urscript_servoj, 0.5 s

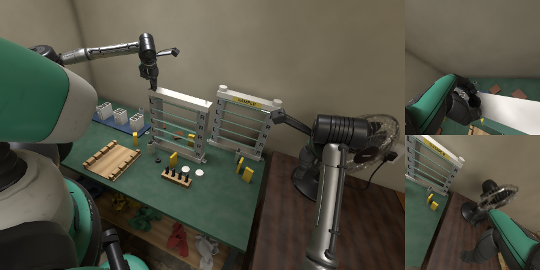R joints 74 31 -34 91 49 -97 18, 598 -174 361, 1 -3 -100, 96 27 1, 66, tips 15 6 125, 23 87 126, 6 87 126, -10 40 66, -21 39 60. L joints 137 78 -118 101 63 -99 88, 477 500 339, 3 -1 -100, -31 -95 0, 35, tips 15 -22 125, 24 -71 125, 7 -71 125, -10 -40 66, -21 -39 60. Torso joints 257. Base. Camera 159 -280 721, 50 61 -62, 82 -57 10
servoj([1.2928, 0.5472, -0.6016, 1.5936, 0.8589, -1.6904, 0.3155]) # right
rq_move(81) # right
set_thumb([0.015, 0.006, 0.125]) # right
set_index([0.023, 0.087, 0.126]) # right
set_middle([0.006, 0.087, 0.126]) # right
set_ring([-0.010, 0.040, 0.066]) # right
set_little([-0.021, 0.039, 0.060]) # right
servoj([2.3909, 1.3613, -2.0579, 1.7645, 1.0930, -1.7296, 1.5316]) # left
rq_move(163) # left
set_thumb([0.015, -0.022, 0.125]) # left
set_index([0.024, -0.071, 0.125]) # left
set_middle([0.007, -0.071, 0.125]) # left
set_ring([-0.010, -0.040, 0.066]) # left
set_little([-0.021, -0.039, 0.060]) # left
set_torso([0.257])
set_base([0.000, 0.000, 0.0000])

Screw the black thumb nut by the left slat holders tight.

servoj([1.2997, 0.5451, -0.6007, 1.5921, 0.8599, -1.6956, 0.3158]) # right
set_thumb([0.015, 0.007, 0.125]) # right
set_index([0.024, 0.087, 0.126]) # right
set_ring([-0.010, 0.040, 0.065]) # right
servoj([2.3591, 0.9881, -2.2404, 1.3385, 1.4462, -2.0121, 2.2471]) # left
rq_move(165) # left
set_index([0.024, -0.072, 0.125]) # left
set_middle([0.007, -0.072, 0.125]) # left
set_ring([-0.010, -0.040, 0.065]) # left
set_torso([0.255])
set_base([0.000, 0.000, 0.0004])
